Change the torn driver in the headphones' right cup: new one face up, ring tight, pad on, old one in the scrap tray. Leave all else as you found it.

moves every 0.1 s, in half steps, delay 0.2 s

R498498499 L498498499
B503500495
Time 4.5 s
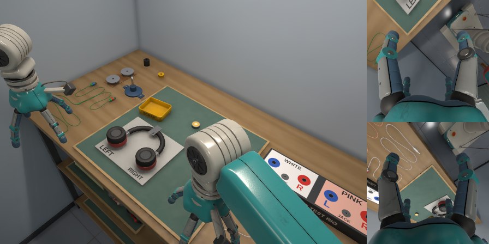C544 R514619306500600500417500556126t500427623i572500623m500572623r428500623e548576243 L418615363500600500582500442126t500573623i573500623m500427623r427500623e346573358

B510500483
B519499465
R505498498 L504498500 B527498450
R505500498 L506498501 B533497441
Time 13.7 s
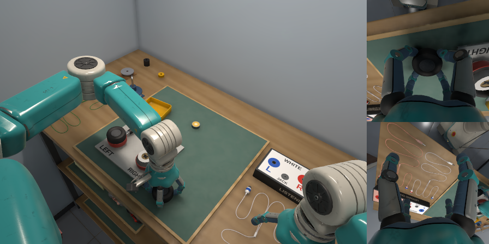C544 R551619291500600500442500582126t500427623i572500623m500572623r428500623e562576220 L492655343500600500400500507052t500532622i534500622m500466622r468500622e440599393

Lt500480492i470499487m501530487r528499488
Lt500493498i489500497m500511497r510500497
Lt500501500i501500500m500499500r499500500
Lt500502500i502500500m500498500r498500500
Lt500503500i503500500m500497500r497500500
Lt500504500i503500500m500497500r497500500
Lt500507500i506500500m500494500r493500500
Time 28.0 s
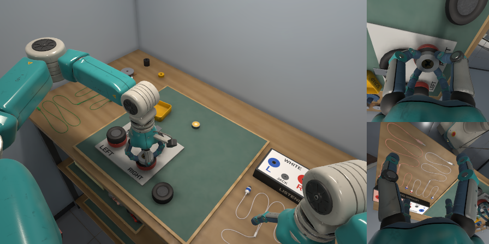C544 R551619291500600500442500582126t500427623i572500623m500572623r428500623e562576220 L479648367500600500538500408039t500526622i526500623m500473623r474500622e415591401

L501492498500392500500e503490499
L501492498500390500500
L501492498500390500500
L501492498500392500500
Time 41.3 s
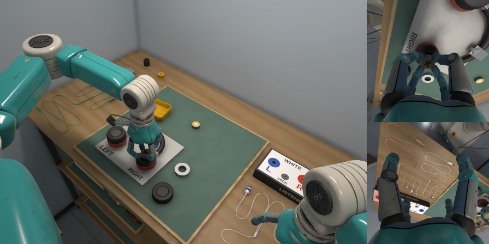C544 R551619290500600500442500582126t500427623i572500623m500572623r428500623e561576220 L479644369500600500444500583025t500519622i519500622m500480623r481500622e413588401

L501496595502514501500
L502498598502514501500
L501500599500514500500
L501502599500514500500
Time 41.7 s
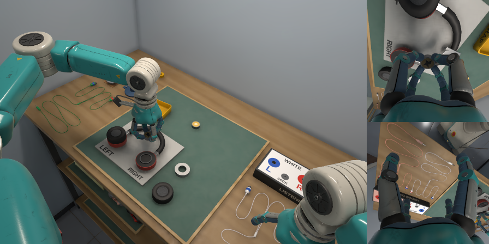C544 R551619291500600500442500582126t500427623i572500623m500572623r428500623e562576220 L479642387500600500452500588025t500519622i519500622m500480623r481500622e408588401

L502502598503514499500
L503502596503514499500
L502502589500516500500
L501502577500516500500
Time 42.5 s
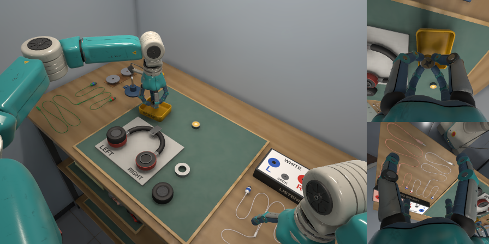C544 R551619291500600500442500582126t500427623i572500623m500572623r428500623e561576220 L481644425500600499471501596025t500519622i519500622m500480623r481500622e412591401

hold
hold
hold
L498504499
L500510500
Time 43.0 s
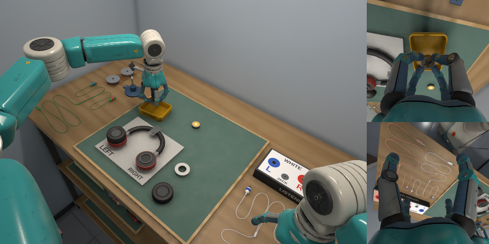C544 R551619290500600500442500582126t500427623i572500623m500572623r428500623e562576220 L481644429500600500473500596025t500519622i519500622m500480623r481500622e413591401

L500518500
L500522500
L498528499
L498530499e500508500
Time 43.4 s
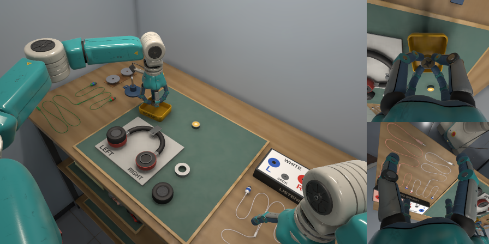C544 R551619290500600500442500582126t500427623i572500623m500572623r428500623e561576220 L481647429500600500473500596025t500519622i519500622m500480623r481500622e414592401

L498524499
L498512499
L498504499
Lt500493497i491500496m500511495r510500495
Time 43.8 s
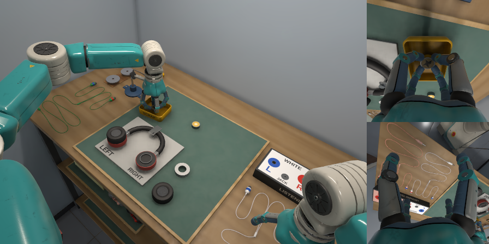C544 R551620291500600500442500582126t500427623i572500623m500572623r428500623e562577220 L481653429500600500473500596025t500519622i519500622m500480623r481500622e414594401

Lt500498499i497500499m500504499r504500499
Lt500501500i501500500m500499500r499500500
Lt500502500i502500500m500498500r498500500
Lt500503500i503500500m500497500r497500500
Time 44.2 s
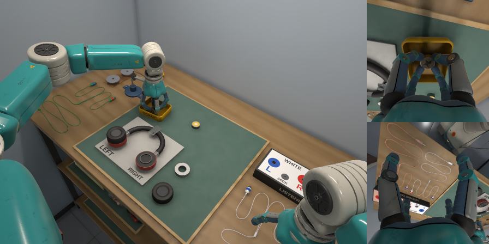C544 R551619291500600500442500582126t500427623i572500623m500572623r428500623e562576220 L481655429500600500473500596025t500519623i520500622m500480623r481500623e414595401

hold
Lt500502500r498500500
Lt500502500m500498500r498500500
Li501500500
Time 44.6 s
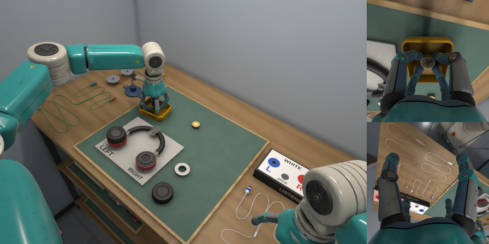C544 R551619290500600500442500582126t500427623i572500623m500572623r428500623e562576220 L481655429500600500473500596031t500522623i522500623m500477623r478500623e414595401

Li502500500
Lt500501500r499500500
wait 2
L498486499
L498474499
L498462499
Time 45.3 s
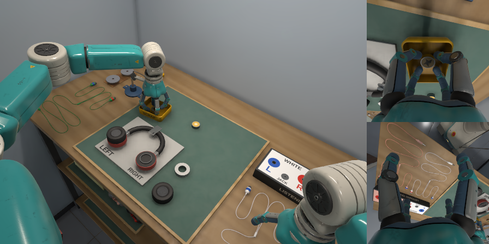C544 R551619291500600500442500582126t500427623i572500623m500572623r428500623e562576220 L481654429500600500473500596036t500525623i525500623m500475623r476500623e414595401

L504458497t500505500i505500500m500495500r495500500
L527466487
L554480474
L574492461
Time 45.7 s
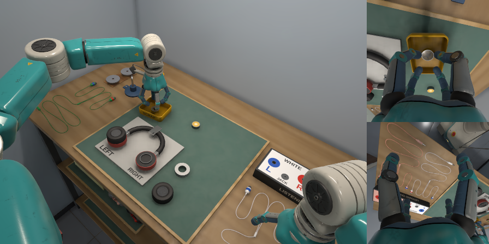C544 R551619290500600500442500582126t500427623i572500623m500572623r428500623e562576220 L482647429500600500473500596040t500527623i527500623m500474623r474500623e414592401

L583498457
L585502456
L585506456
L579508460
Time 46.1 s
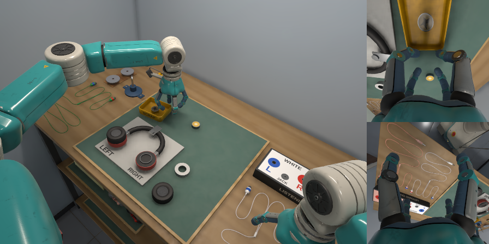C544 R551619291500600500442500582126t500427623i572500623m500572623r428500623e562576220 L498646420500600500473500596045t500530623i530500623m500471623r471500623e427592399

L569506466
L549504474
L531502482
L515502492
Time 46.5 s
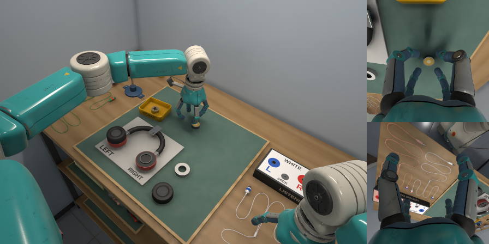C544 R551619290500600500442500582126t500427623i572500623m500572623r428500623e562576220 L515648412500600500473500596046t500530623i530500623m500471623r471500623e444594392

hold
hold
hold
L498496499
hold
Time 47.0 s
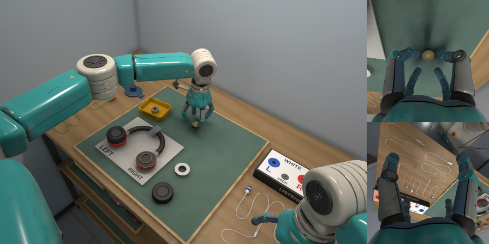C544 R551619290500600500442500582126t500427623i572500623m500572623r428500623e561576220 L518649411500600500473500596046t500530623i530500623m500471623r471500623e449595389

hold
L498502499t500499500i498500500m500503500r502500500
L499510502t500495499i493500498m500508498r508500498
L499516502t500499500i499500500m500502500r502500500
L500520500t500495499i493500498m500507498r507500498
L498520499t500500501i500500501m500501500r501500500
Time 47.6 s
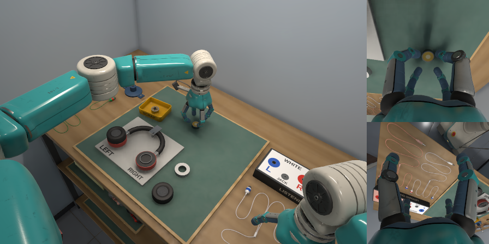C544 R551619290500600500442500582126t500427623i572500623m500572623r428500623e562576220 L518651411500600500473500596039t500527622i526500622m500475622r474500622e449596389

L498518499i501500501m500498501r498500501
L498512499t500502501
L498508499
hold
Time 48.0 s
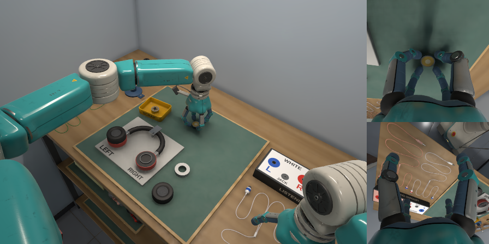C544 R551619291500600500442500582126t500427623i572500623m500572623r428500623e562576220 L518655411500600500473500596038t500526623i526500623m500475623r475500622e449598389

Lm500499500
Lt500496500i496500500m500504500r504500500
Lt500488500i489500500m500512500r512500500
Lt500488500i488500500m500512500r512500500
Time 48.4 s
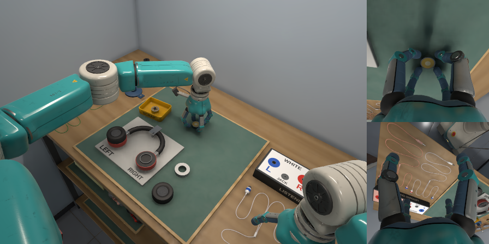C544 R551619290500600500442500582126t500427623i572500623m500572623r428500623e562576220 L518656411500600500473500596040t500527623i527500623m500473623r473500623e449599389

Lt500495499i495500499m500505499r505500499
L498498499t500496497i494500497m500507496r506500496
Lt500492495i489500494m500513493r512500493
Lt500490495i486500493m500515492r514500493
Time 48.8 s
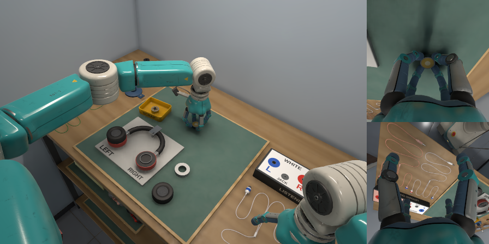C544 R551619290500600500442500582126t500427623i572500623m500572623r428500623e562576220 L518656411500600500473500596027t500520624i520500624m500480624r480500624e449599389

hold
hold
L499490497
L499484497m500514494
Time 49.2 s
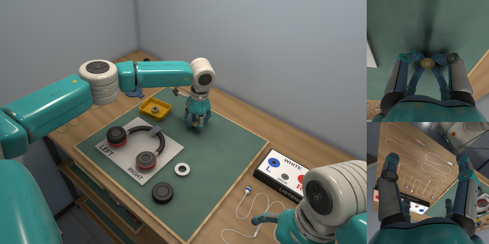C544 R551619290500600500442500582126t500427623i572500623m500572623r428500623e562576220 L518656411500600500473500596025t500519623i519500623m500481623r481500622e449599389

L500476500
L496472498
L484466483
L468464466
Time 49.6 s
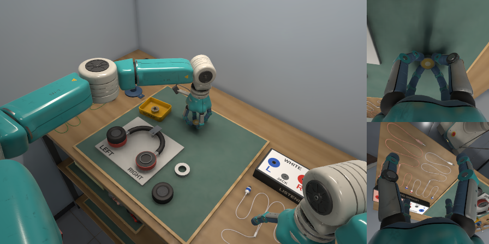C544 R551619290500600500442500582126t500427623i572500623m500572623r428500623e562576220 L518653411500600500473500596025t500519623i519500623m500481623r481500622e449598389

L450466445
L435470429
L428476421
L427482420
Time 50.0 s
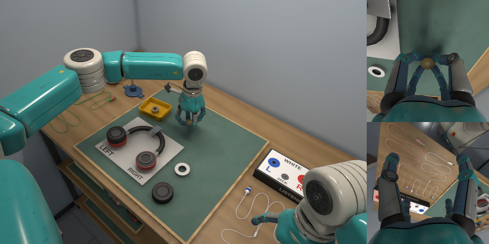C544 R551619291500600500442500582126t500427623i572500623m500572623r428500623e562576220 L510646402500600501473499596025t500519623i519500623m500481623r481500622e440594394

L427484418497502501500
L427486418
L427490418
L430494422
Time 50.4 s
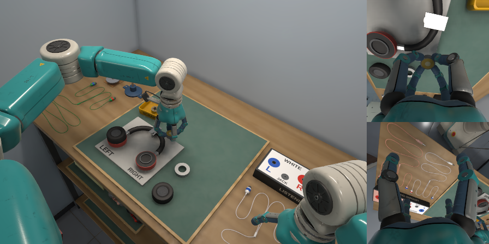C544 R551619290500600500442500582126t500427623i572500623m500572623r428500623e562576220 L494643385500600501474500597025t500519623i519500623m500481623r481500622e425591399

L442500434
L456504450e481492502
L475512474
L491518491
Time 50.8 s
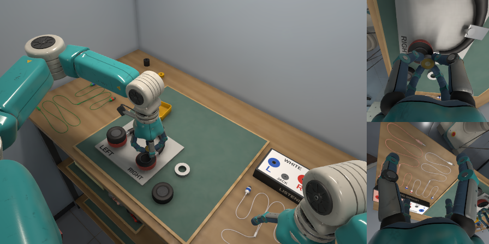C544 R551619290500600500442500582126t500427623i572500623m500572623r428500623e562576220 L482643371500600501474500597025t500519623i519500623m500481623r481500622e416589401

L498518499
L500512500
L500506500
L498504499
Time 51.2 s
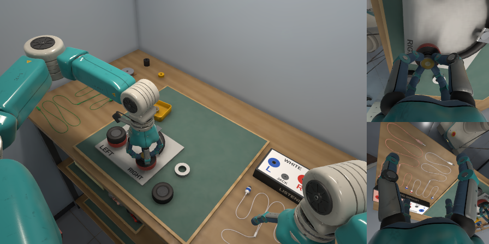C544 R551620291500600500442500582126t500427623i572500623m500572623r428500623e562576220 L479647367500600500474500597025t500519623i519500623m500481623r481500622e414590401

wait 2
Lt500493497i490500496m500510496r510500496
Lt500498499i497500499m500504499r503500499
Lt500501500i501500500m500499500r499500500
Lt500502500i502500500m500498500r498500500
Lt500503500i503500500m500496500r497500500
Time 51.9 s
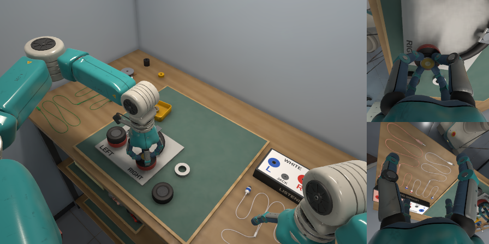C544 R551619290500600500442500582126t500427623i572500623m500572623r428500623e562576220 L479648367500600500474500597026t500520623i520500623m500481623r480500623e414590401

Lt500504500i504500500m500496500r496500500
Lt500505500i504500500m500495500r495500500
Li504500500
hold
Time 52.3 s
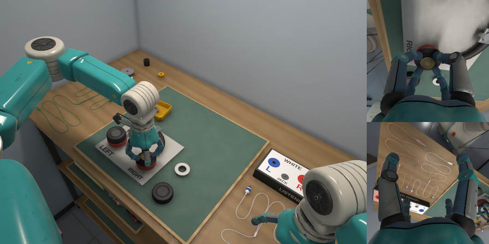C544 R551619290500600500442500582126t500427623i572500623m500572623r428500623e562576220 L479648367500600500474500597034t500524623i523500623m500477623r477500623e414591401

hold
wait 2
L501492498
L501484498
L498478499
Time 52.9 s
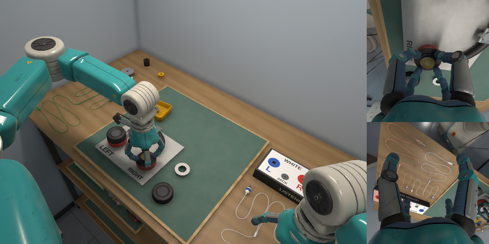C544 R551619290500600500442500582126t500427623i572500623m500572623r428500623e562576220 L479648367500600500474500597039t500526623i527500623m500474623r474500623e414591401

L501476498500498500500t500505500i504500500m500495500r495500500
L517476497500490500500t500511500i511500500m500489500r488500500
L539478493500484500500
L565494488500476500500t500507500
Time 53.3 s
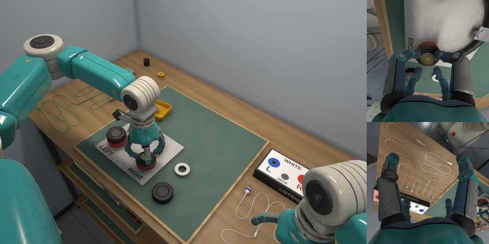C544 R551619290500600500442500582126t500427623i572500623m500572623r428500623e562576220 L480644367500600500472500596044t500529623i528500623m500472623r472500623e415589401

L583510486500470500500
L583520486500468500500
L572524487501470498500m500499500
L553520489501474498500
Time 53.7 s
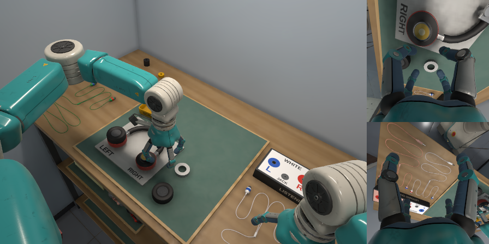C544 R551619291500600500442500582126t500427623i572500623m500572623r428500623e562576220 L495644365499600500454500589061t500538623i537500623m500463623r462500623e428591398

L535514493501480498500
L517506497501488498500
hold
hold
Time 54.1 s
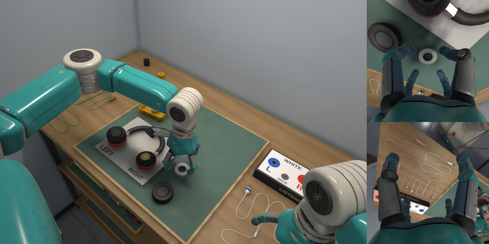C544 R551619290500600500442500582126t500427623i572500623m500572623r428500623e562576220 L505648363500600500439500579062t500538623i537500623m500462623r462500623e439594394

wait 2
L499504497t500498500i496500500m500504500r503500500
L501510498t500490498i486500497m500515497r514500497
L501516498t500496499i495500499m500505499r505500499
L500520500t500488497i484500495m500516495r517500496
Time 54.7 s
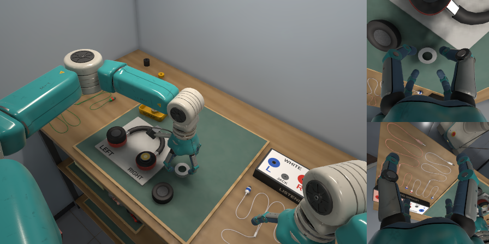C544 R551619290500600500442500582126t500427623i572500623m500572623r428500623e562576220 L506649363500600500439500579061t500538623i537500623m500463623r462500623e440595394

L498522499t500504501i506500501m500494501r495500501
L498520499i507500502m500493502r494500502
L498514499t500507502
L498508499r495500501
